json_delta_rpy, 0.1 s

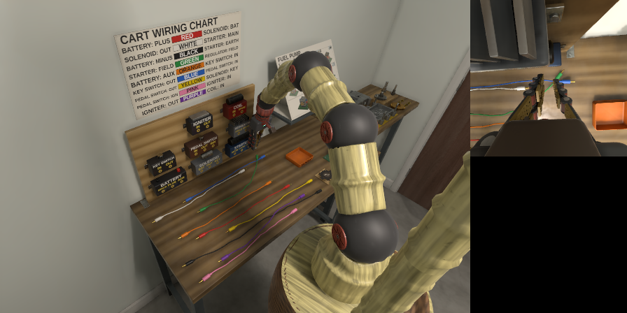R 638 -458 997, 20 -3 -98, -23 -97 -1, 20. Camera 45 434 1833, 47 -59 -65, -78 -63 1

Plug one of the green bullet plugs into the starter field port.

{"arm": {"position": {"x": -1.6, "y": -1.7, "z": 4.6}, "rotation": {"roll": 0.4, "pitch": -0.3, "yaw": -4.6}}}
